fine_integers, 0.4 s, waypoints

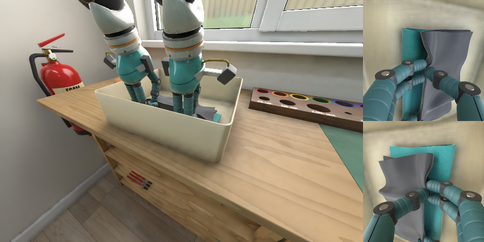R 443 127 54, 35 0 -94, -94 -1 -35, 0, tips 0 -1 141, 12 13 144, -12 13 145. L 445 250 54, 34 0 -94, 94 -1 34, 0, tips 0 10 142, 12 -4 145, -12 -5 144. Base. Head 25 35. Camera 188 37 211, 74 35 -57, 42 -91 0
44293,12709,5361,-20398,20140,-3620,0,0,-65,14073,1152,1270,14436,-1152,1343,14487,44475,25023,5361,20378,20245,3563,0,0,982,14237,1152,-367,14520,-1151,-475,14370,0,0,0,4358,6110

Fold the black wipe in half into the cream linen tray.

44300,12688,5371,-20396,20142,-3625,4081,0,-3008,14571,1152,2781,14644,-1152,2828,14690,44479,25039,5372,20374,20246,3569,4112,0,2973,14523,1152,-2901,14615,-1152,-2843,14679,1,-10,0,4332,6107
